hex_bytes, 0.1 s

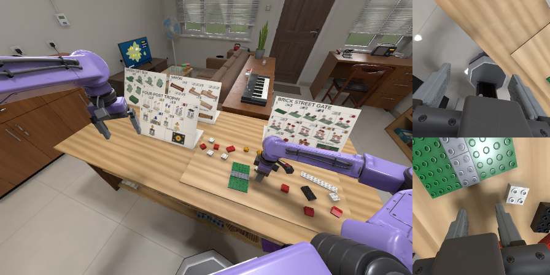R 261 604 351, 0 100 0, 46 0 89, 45. L -300 335 367, 0 100 0, 97 0 25, 94. Base. Camera 669, 0 70 71, 100 0 0

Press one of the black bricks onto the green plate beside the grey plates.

6BF8937DC7FB80997585F800800800800800800000800800800
